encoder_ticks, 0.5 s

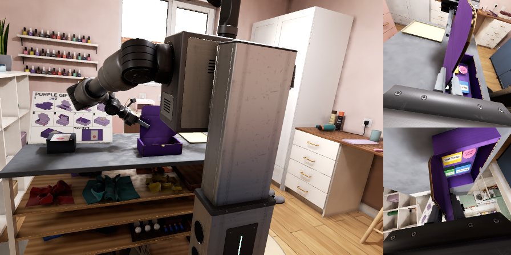R joints 83 22 -103 71 -32 30 60, 604 -17 963, -2 77 -64, -100 -3 0, 21. L joints 62 29 -63 62 -63 27 28, 599 119 936, 1 -87 -50, -100 -2 1, 8. Torso joints 771. Base. Camera -635 380 1238, 89 -39 -23, -38 -92 9
2993,2293,880,2855,1682,2393,2732,21,2752,2380,1335,2751,1330,2358,2370,8,771,0,0,2048

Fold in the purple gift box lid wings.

3014,2328,885,2881,1665,2408,2731,24,2750,2381,1338,2756,1333,2353,2375,0,771,0,0,2048
